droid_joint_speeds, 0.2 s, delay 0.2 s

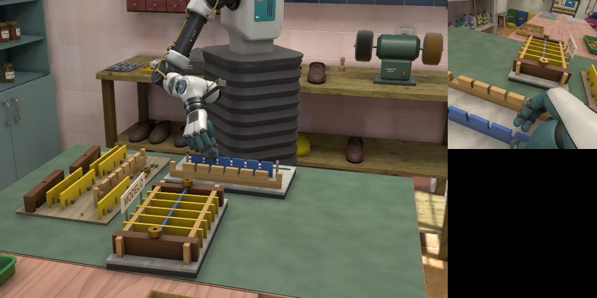R joints -5 32 104 16 -53 63, 474 -390 76, 33 33 -88, 75 -66 3, 16, tips 15 31 124, 23 62 125, 7 62 125, -10 40 66, -21 39 60. Torso joints 441. Base. Camera 1878 -1023 640, -85 40 -34, 43 90 0

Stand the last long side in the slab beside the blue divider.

[-0.01, 0.12, -0.01, -0.37, -0.24, 0.72, 0.80, 0.000, 0.000, 0.000, 0.000, 0.000, 0.000, 0.000, 0.000, 0.000, 0.000, 0.000, 0.000, 0.000, 0.000, 0.000, 0.000, 0.000, 0.000, 0.00]
